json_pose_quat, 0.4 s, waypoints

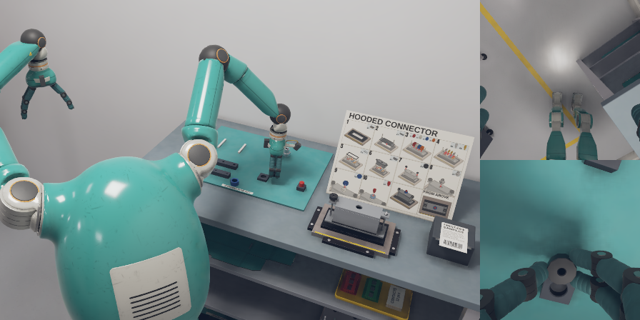R 204 -592 46, 1 0 -100, -85 52 -1, 17, tips 0 -18 145, 12 17 147, -12 16 146. L 552 98 274, 0 0 -100, 0 -100 0, 126, tips 0 75 145, 12 -74 147, -12 -74 147. Base. Camera -999 208 1031, 73 -40 -55, -46 -89 4
{"right": {"position": [0.204, -0.592, 0.046], "rotation": [0.005, -0.488, 0.873, 0.000], "gripper": 0.017, "thumb": [0.000, -0.018, 0.145], "index": [0.012, 0.017, 0.147], "middle": [-0.012, 0.016, 0.146]}, "left": {"position": [0.552, 0.098, 0.274], "rotation": [0.000, -1.000, 0.001, -0.001], "gripper": 0.126, "thumb": [0.000, 0.075, 0.145], "index": [0.012, -0.074, 0.147], "middle": [-0.012, -0.074, 0.147]}, "base": [0.000, 0.000, 0.000]}

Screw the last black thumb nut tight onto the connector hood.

{"right": {"position": [0.085, -0.637, 0.129], "rotation": [0.003, -0.586, 0.810, 0.002], "gripper": 0.003, "thumb": [0.000, -0.002, 0.138], "index": [0.012, 0.003, 0.141], "middle": [-0.012, 0.005, 0.142]}}
